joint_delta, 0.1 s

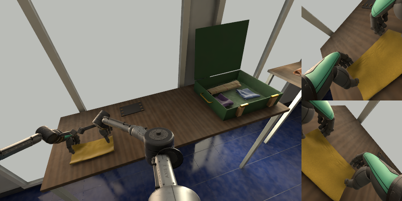R joints 73 18 -84 58 59 -57 33, 623 -60 32, -17 -4 -99, 96 23 -17, 50, tips 15 14 124, 21 79 125, 4 79 125, -12 80 122, -28 82 109. L joints 90 23 -115 63 82 -43 39, 621 116 28, -18 3 -98, -97 18 18, 50, tips 15 -14 124, 21 -79 125, 4 -79 126, -12 -80 122, -27 -82 109. Torso joints 324. Base. Camera 54 -214 700, 75 -18 -63, -29 -95 -8

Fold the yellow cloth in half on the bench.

R501497501495501500497501t500500500i500499500m500500500r500500500l500500500 L500499502497502499497500t500500500i500500500m500500500r500500500l500500500 B500500500
